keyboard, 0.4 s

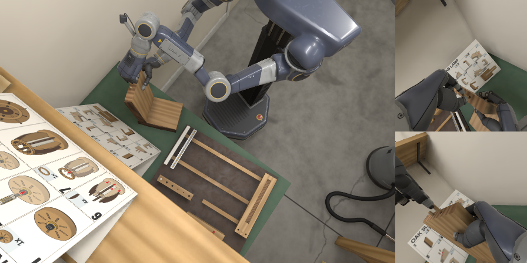R -249 990 438, -22 24 -95, -97 0 23, 22, tips 16 27 124, 22 64 126, 4 64 125, -13 65 121, -27 64 109. L -246 887 434, 0 100 0, 72 0 69, 0, tips 16 -37 124, 16 -56 125, 7 -44 68, -10 -41 61, -22 -40 55. Base. Camera 2103, 0 97 24, 100 0 0

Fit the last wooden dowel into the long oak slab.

R> x15 little 2 0 0 L> a1 f4 k2
